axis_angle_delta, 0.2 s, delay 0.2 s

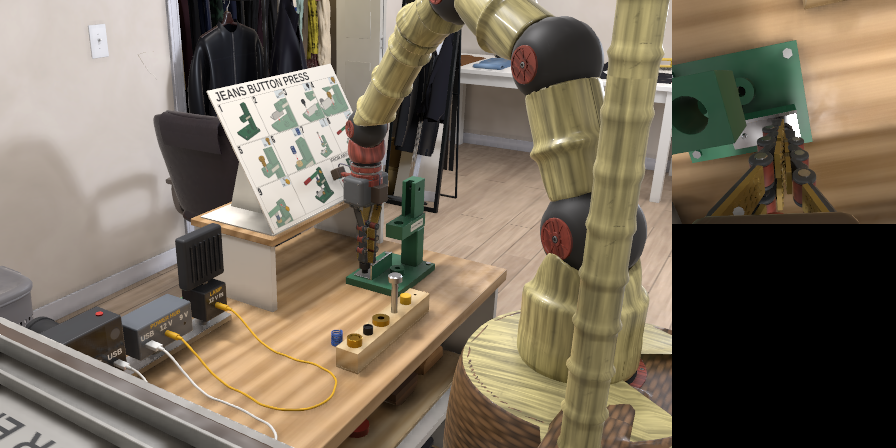R 565 -310 64, 0 0 -100, 14 99 0, 0. Base. Camera -166 879 668, 52 -77 -36, -83 -56 0

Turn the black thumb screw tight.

position: 0.0 -0.1 -0.1; rotation: 0.09 0.10 -0.99 0.6
base: 0.0 0.0 0.0
